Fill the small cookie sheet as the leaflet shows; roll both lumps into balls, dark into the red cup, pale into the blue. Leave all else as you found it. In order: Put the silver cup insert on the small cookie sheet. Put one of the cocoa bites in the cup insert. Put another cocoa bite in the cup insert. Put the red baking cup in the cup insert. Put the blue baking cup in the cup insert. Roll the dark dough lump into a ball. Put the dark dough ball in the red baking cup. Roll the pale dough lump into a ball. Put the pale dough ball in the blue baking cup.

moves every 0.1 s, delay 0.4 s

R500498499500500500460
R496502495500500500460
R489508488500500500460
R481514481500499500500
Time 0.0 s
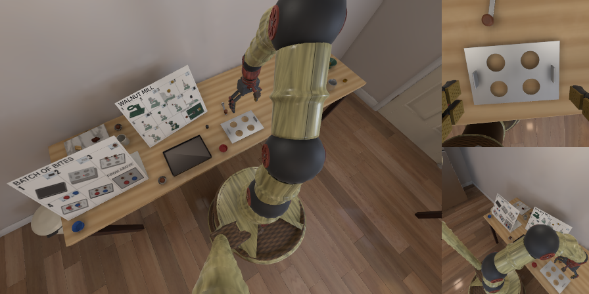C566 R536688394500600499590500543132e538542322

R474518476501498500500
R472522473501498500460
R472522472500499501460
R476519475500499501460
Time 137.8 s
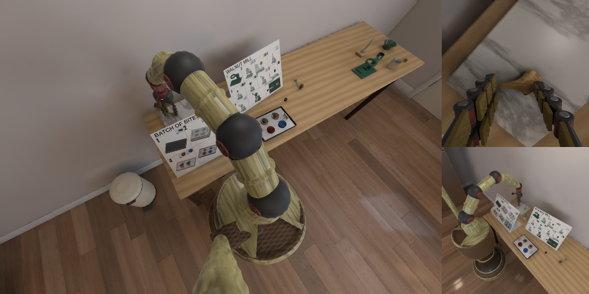C566 R429721406500600500598500481047e482585341

R505499499500500500490
R504498499500500500490
R502498499
R501498500500500500497
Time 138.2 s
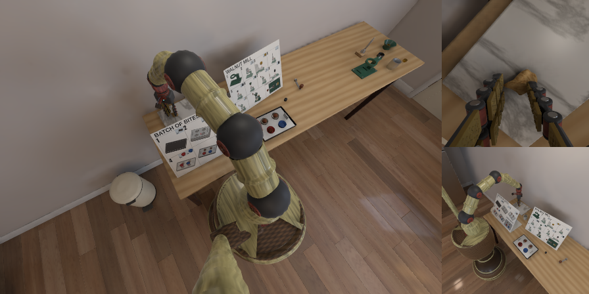C566 R431721405500600500598500481028e482585341

hold
hold
R502494499
R503490499
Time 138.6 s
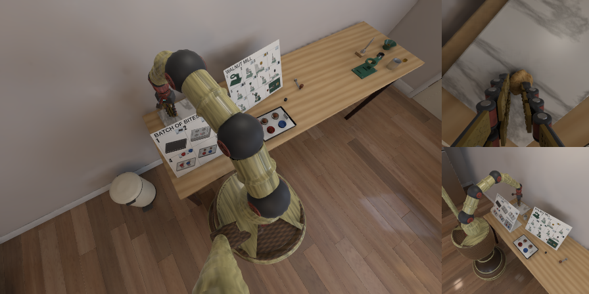C566 R432721405500600500598500481015e483584341

R504486499
R506485498
R508486498
R508487498
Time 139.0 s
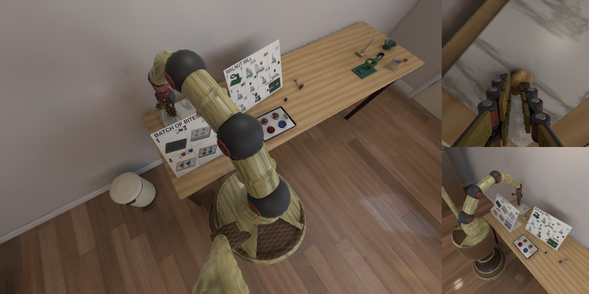C566 R432721405501600500598499481012e483584341

R505491499
R502496499
hold
hold
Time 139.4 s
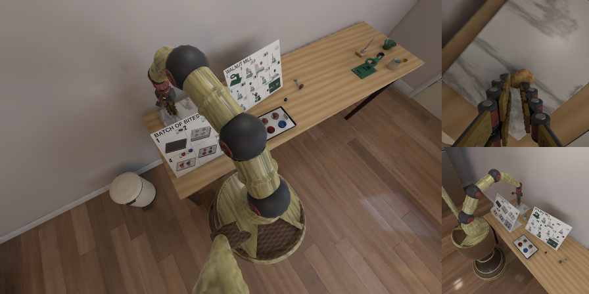C566 R434715405500600500598500481012e485580339

hold
hold
hold
R502497499
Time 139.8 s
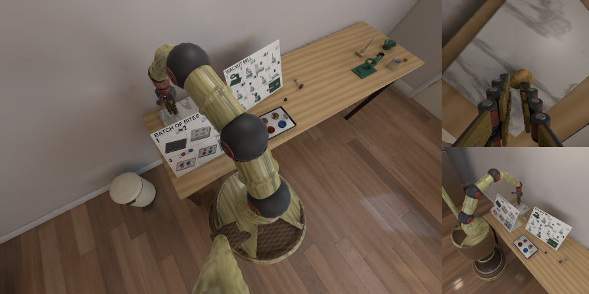C566 R434714405500600500598500481012e485578339

hold
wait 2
R501505500
R501512500
R501515499
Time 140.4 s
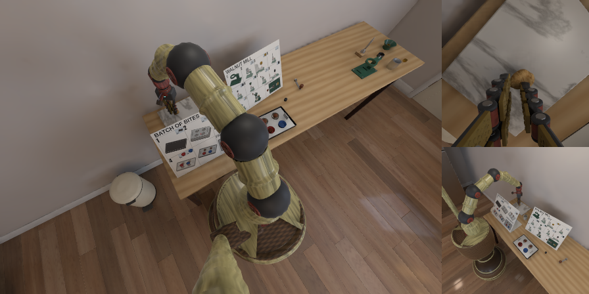C566 R435713405500600500598499481012e486578339

R501513500501500501518
R501507499
hold
hold
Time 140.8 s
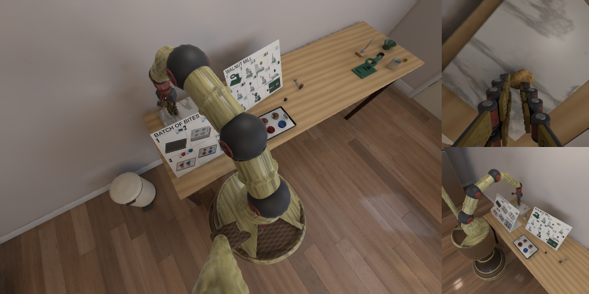C566 R435717405501600499598499481012e485580340

hold
hold
hold
hold
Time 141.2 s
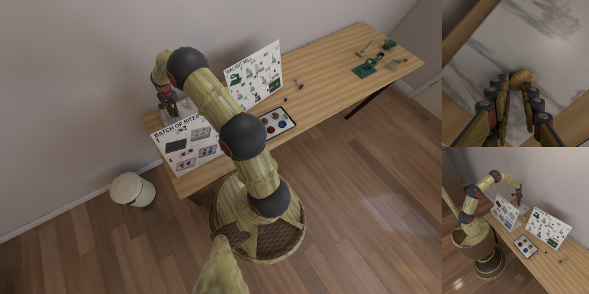C566 R434720405500600500598500481020e484582340

R502497500
hold
hold
hold
hold
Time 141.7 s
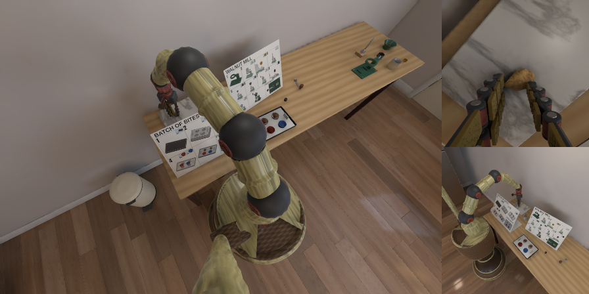C566 R434720404500600500598500481030e484582340

hold
R501498499
R501496499
R503491499
R505485499
R506482498
R506483498
R504489499
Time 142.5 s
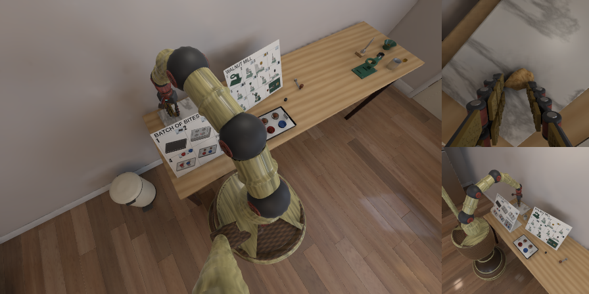C566 R435719404500600500598500481030e485582340

hold
hold
R501498500
hold
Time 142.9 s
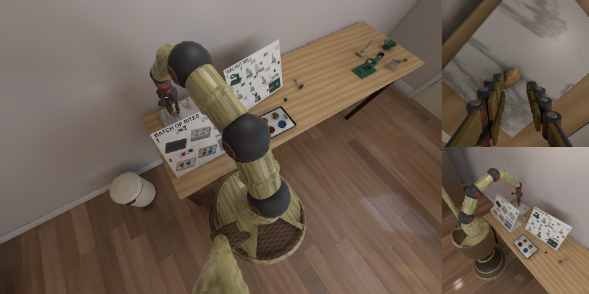C566 R436713404500600501598501481030e486577338

hold
hold
hold
hold
hold
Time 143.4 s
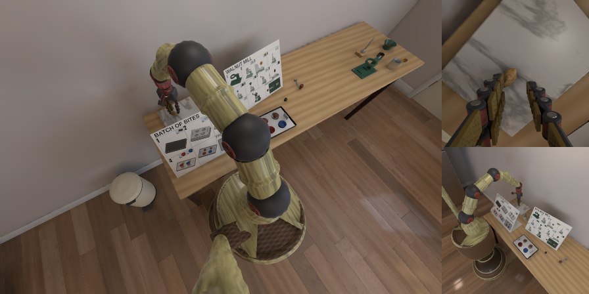C566 R436713404500600500598500481030e487577338

hold
hold
R501500499500500500470
R501502500
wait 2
R502498499
hold
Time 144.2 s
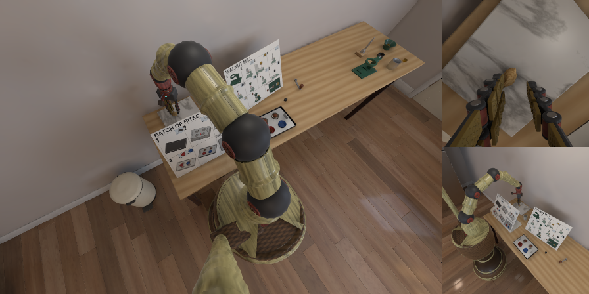C566 R436713404500600500598500481030e487577338

hold
hold
hold
hold
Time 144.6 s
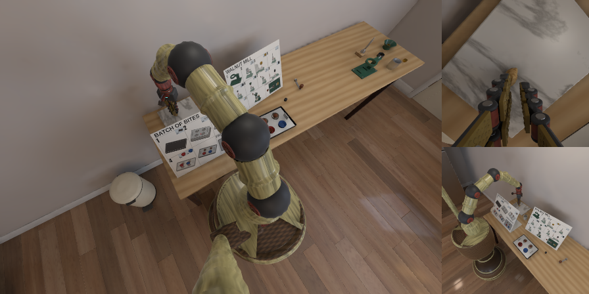C566 R437714404500600500598500481007e487577338

hold
R500498499500500500540
R499497500
R498497500
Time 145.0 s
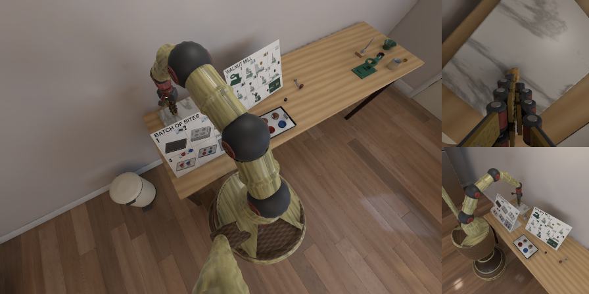C566 R437714404500600500598500481000e487577338

R498497500
R498497500
R498497500
R498497500
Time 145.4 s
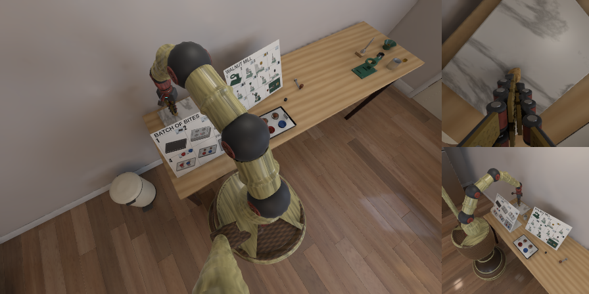C566 R436714404500600500598500481000e486577338

hold
R500497500
hold
hold
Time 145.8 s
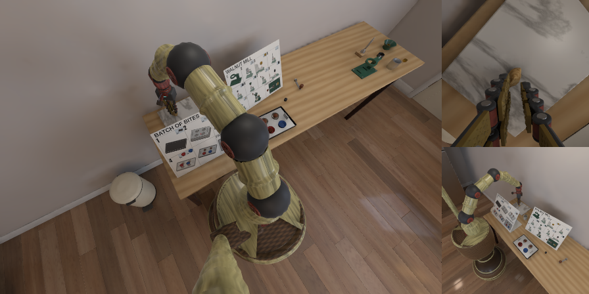C566 R435713404500600500598500481019e486578338

hold
hold
R496496500500500500460
R492494501
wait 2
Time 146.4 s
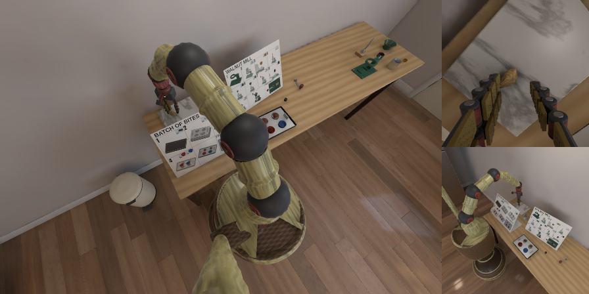C566 R434713405500600500598500481040e485578338

hold
R501499500
R501503500
R501507499
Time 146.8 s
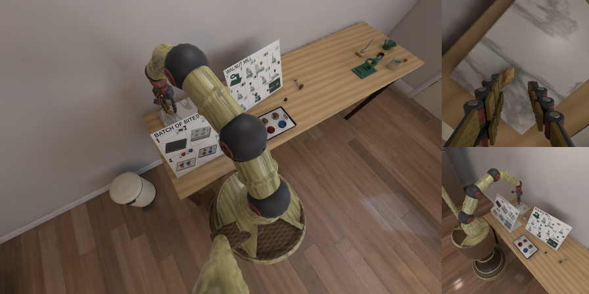C566 R432712405501600500598500481031e484579338

R501509499
R501509499
R502509499
R502509500
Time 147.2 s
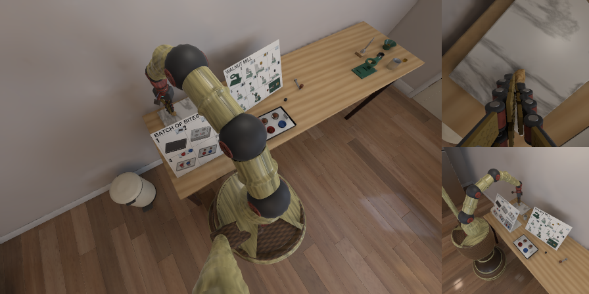C566 R432713405500600500598500481000e484579339

R502505504
R503501507
R503498511
R504498512
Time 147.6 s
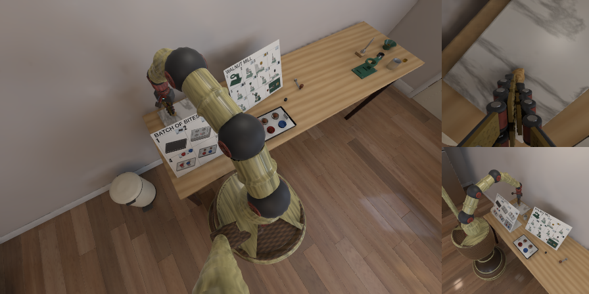C566 R432718405500600500598500481000e483582340

R504498513
R504499512
R503498511
R503498509
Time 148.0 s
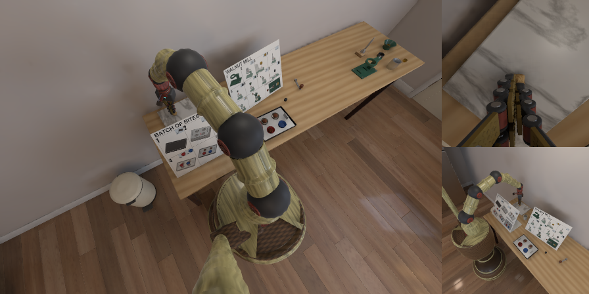C566 R432719409500600500598500481000e483584342

hold
R502497501
R502498499
hold
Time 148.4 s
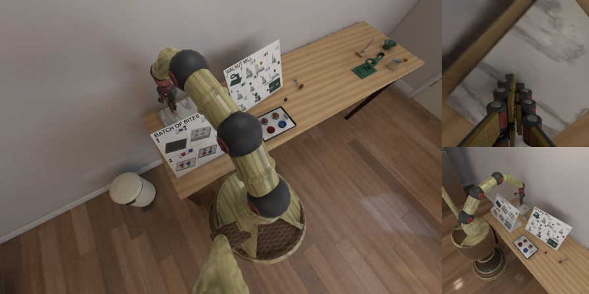C566 R433719414500600500598500481000e484587344

hold
R501496500
R501493499500500500540
R501490499
R501489499
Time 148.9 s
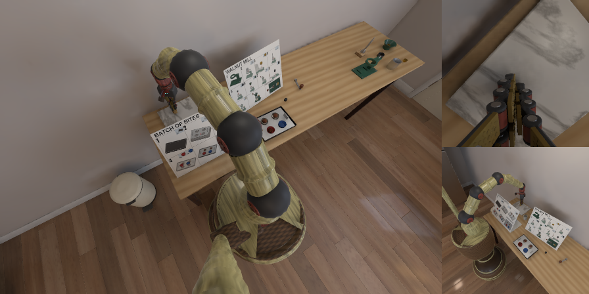C566 R434719415500600500598500481000e484587345

R501489500
R501490500
R502492499
R502493499
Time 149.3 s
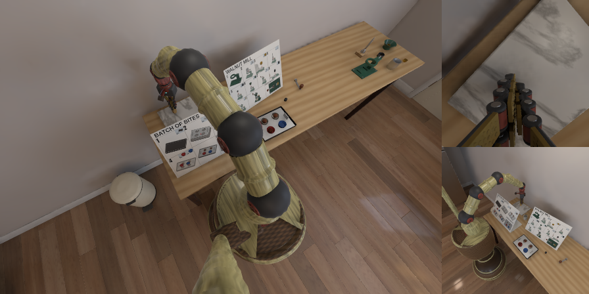C566 R434717415500600500598500481000e485586344

hold
R501496500
hold
hold
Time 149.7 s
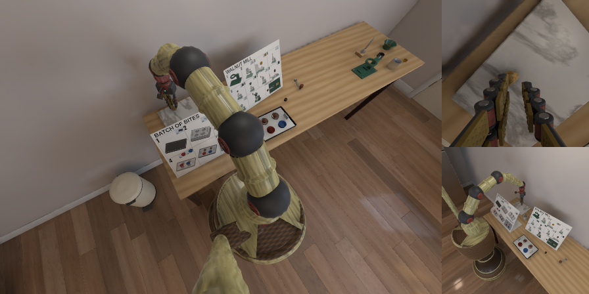C566 R434714415500600500598500481022e485584344

hold
hold
hold
hold
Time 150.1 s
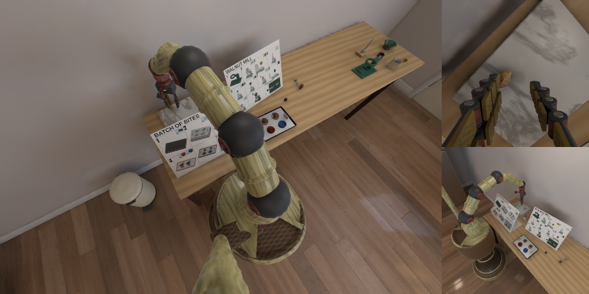C566 R434713415500600500598500481040e485584344

hold
hold
hold
R510498493500500501520
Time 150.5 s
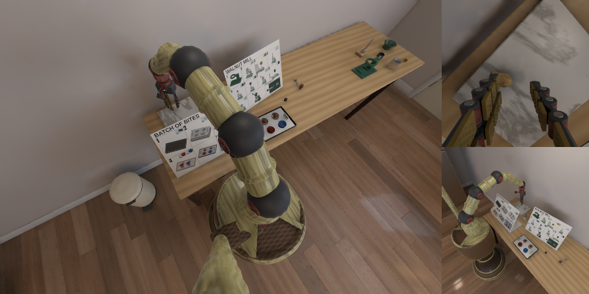C566 R434713415500600500598500481040e485584344

R519497488
R523496485
R523495485
R523497485
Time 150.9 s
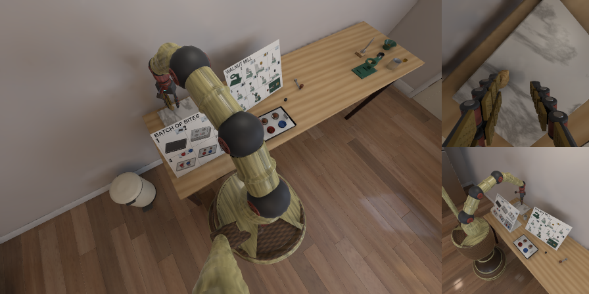C566 R434713415500600500598500481040e485584344

R522497486
R517501488
R510505492
R502510496
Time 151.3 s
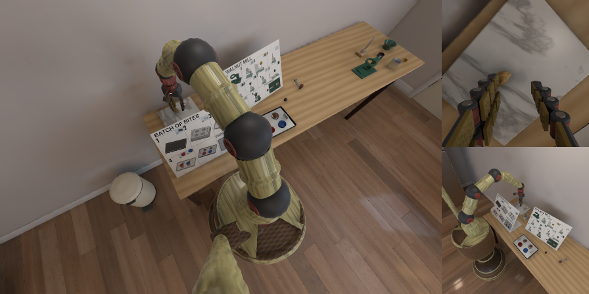C566 R442712409499600500598501481043e490577341

R495511500
R492510501
R491509501
R490508501
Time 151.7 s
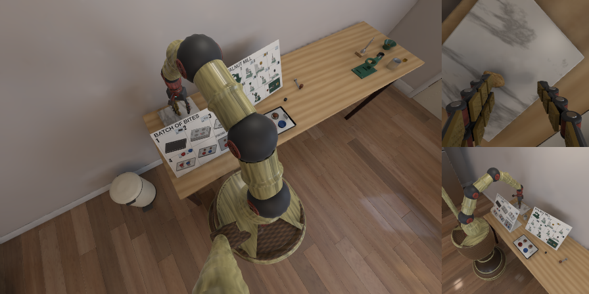C566 R448714405499600500598501481060e492573339

R491509501
R494509501
R497509500
R499507500
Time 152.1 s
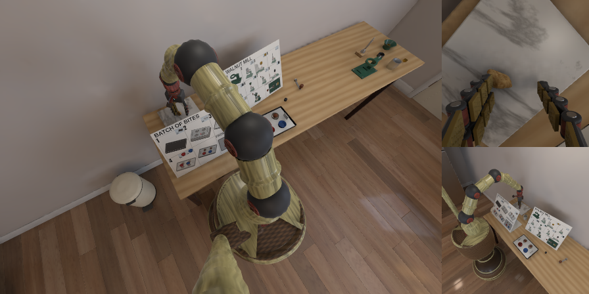C566 R445718405500600500598500481060e490578340

R500506500
R500503500
R501501499
hold
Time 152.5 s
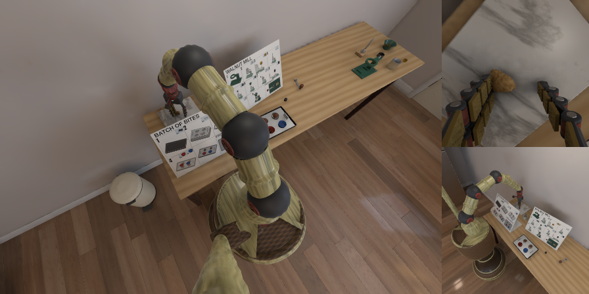C566 R441723406500600500598500481060e488582342

hold
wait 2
R500501499
R498500500
R496500500
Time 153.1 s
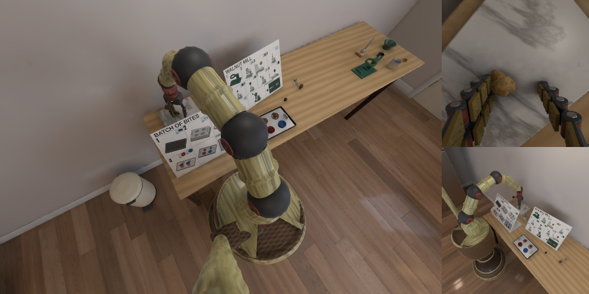C566 R441724406500600500598500481060e487583343

R494500500
R493500501
R492500501
R492500501
R493500500
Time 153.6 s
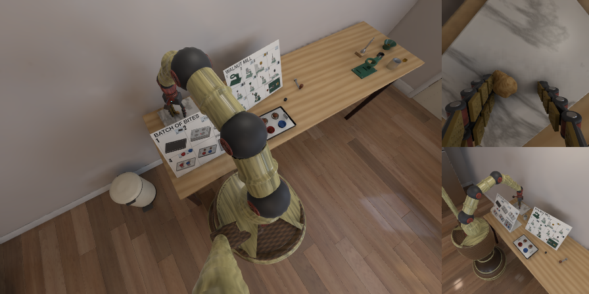C566 R440724406500600500598500481060e486584343

R496500500
hold
hold
hold
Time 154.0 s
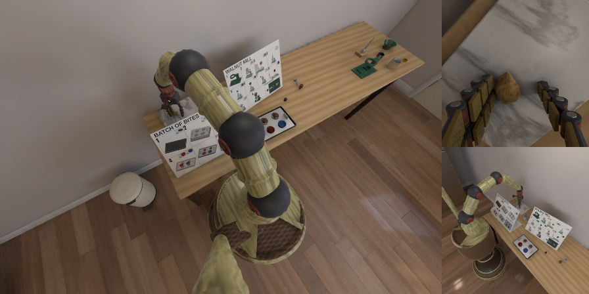C566 R436725407500600500598500481060e484585343

R501500501
R501500502
R502501505
R503501507
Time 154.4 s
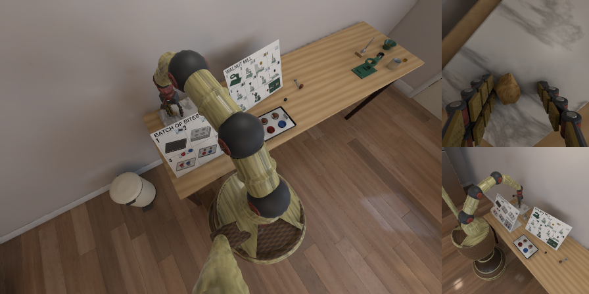C566 R435725407500600500598500481060e484586343

R503501509
R503501510
R503501510
R503501508
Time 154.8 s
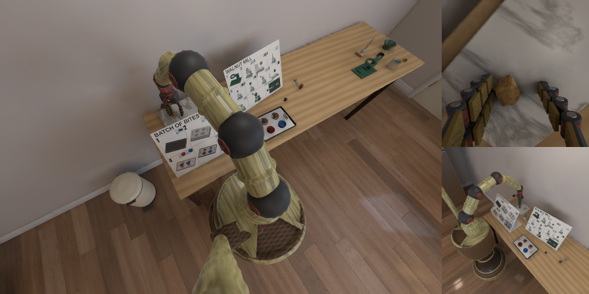C566 R436724409500600500598500481060e484586344

R503501505
hold
hold
hold
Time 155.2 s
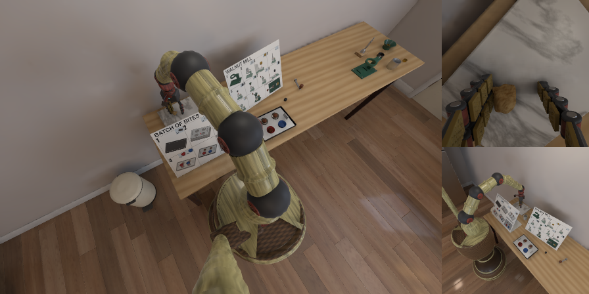C566 R436724412500600499598500481060e484588346

R502493500
R502486500
R500481497
R499481493
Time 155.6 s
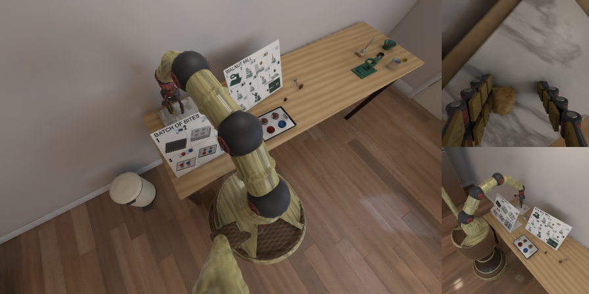C566 R437725413500600500598500481060e485589346

R496485487
R494492483
R492495481
R492496481
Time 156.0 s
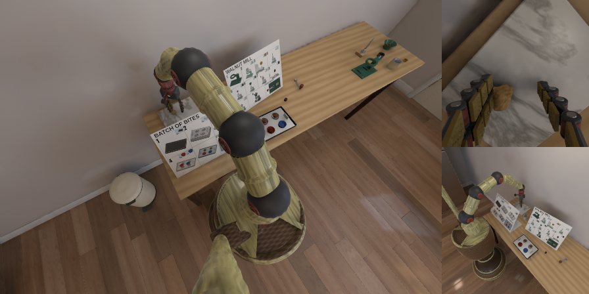C566 R437721412500600500598500481060e486585344

R492496480
R492496480
R493497480
R492497481
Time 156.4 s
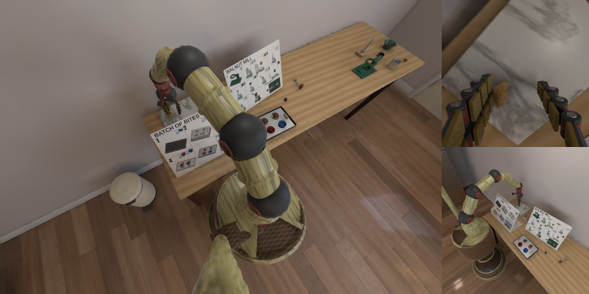C566 R433717405500600500598500481060e485581340

R492500483
R491502487
R491504491
R492506494
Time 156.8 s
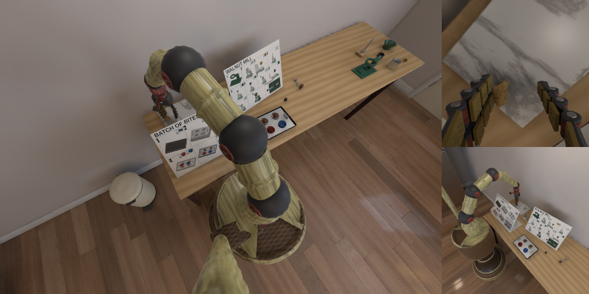C566 R429716397500600500598500481060e483578336

R493507495
R493507496
R494507496
R496507497
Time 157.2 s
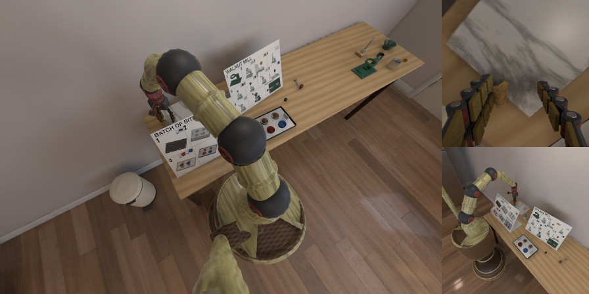C566 R425718392500600500598500481060e480578333

R499507498
R501506500
R502503500
hold
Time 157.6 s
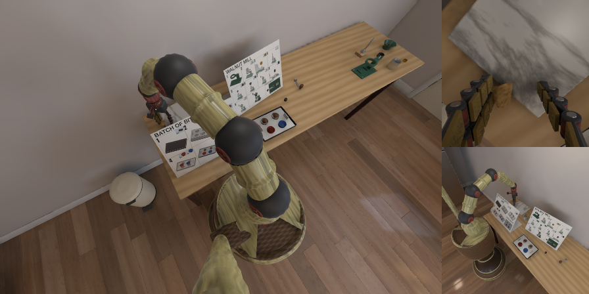C566 R422722391500600500598500481060e478581333

hold
hold
R503499500
R504499501
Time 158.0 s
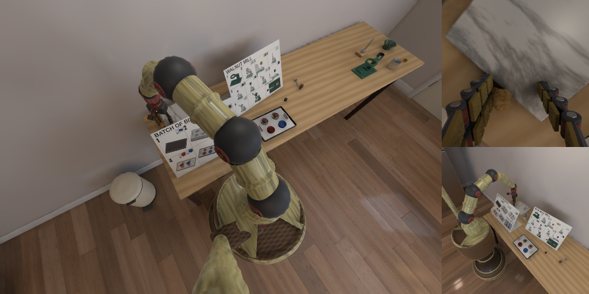C566 R422724391500600500598500481060e477583334

R504499501
R504499501
R504499501
R504499501
R503499501
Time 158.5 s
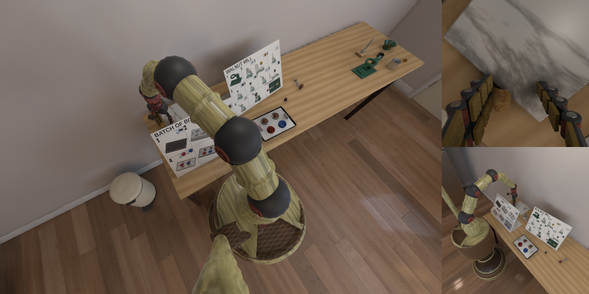C566 R422724391500600500598500481060e477583334

R504498501
R505497502
R506496503
R507496503
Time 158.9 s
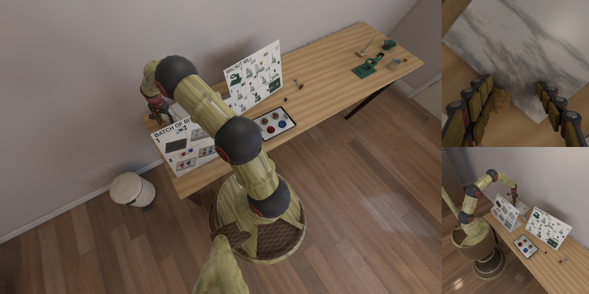C566 R423724391500600500598500481060e477583335

R508497504
R509498504
R505497503
R500495501
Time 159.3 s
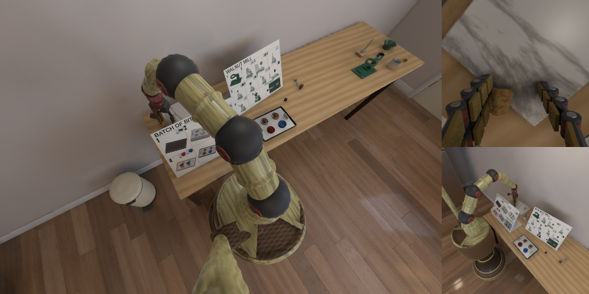C566 R425724393500600500598500481060e478583335

R498491500
R498488500
R498484500
R499483500
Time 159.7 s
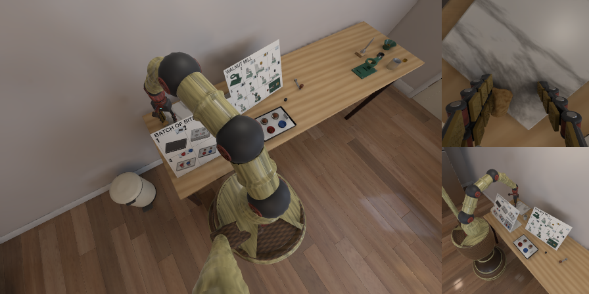C566 R427723394499600500598501481060e480582336

R500488500
hold
hold
R501498500
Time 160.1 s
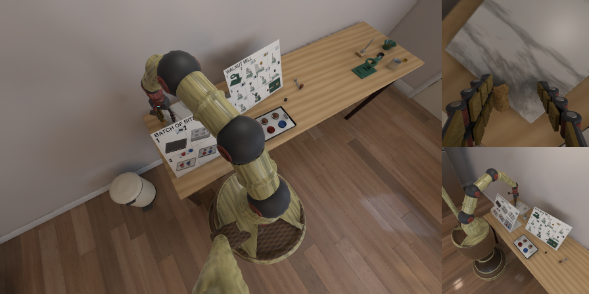C566 R426720394500600500598500481060e480580335

hold
R502497499
hold
hold
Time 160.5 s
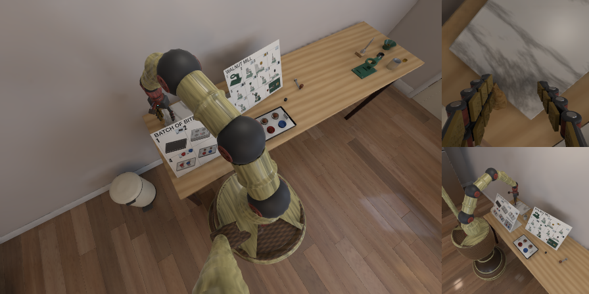C566 R425717394500600500598500481060e480579334

hold
hold
hold
hold
hold
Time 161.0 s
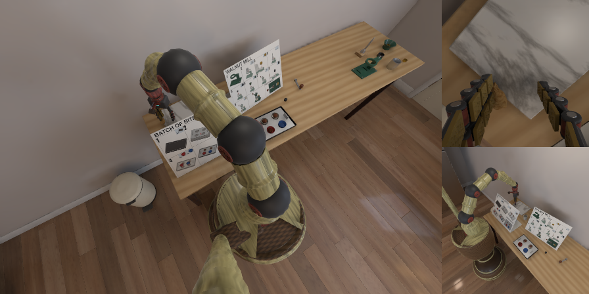C566 R425717394500600500598500481060e480579334

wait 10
R500494499500497500510
R499490499500492500500
R499490499500487500500
R499494498500484500500
R499496498500482500500
R499496499500481500500
